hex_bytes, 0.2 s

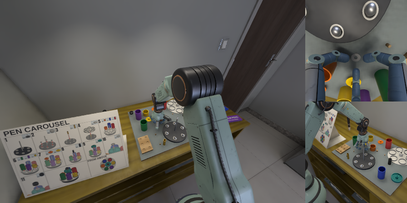R 37 619 495, 0 100 0, -92 0 -39, 35, tips 0 -25 133, 22 12 132, -22 13 132. Base. Camera 649, 0 62 78, 100 0 0

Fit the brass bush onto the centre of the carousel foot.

7FA803872800800800C1D800800800800800800800800800800800800
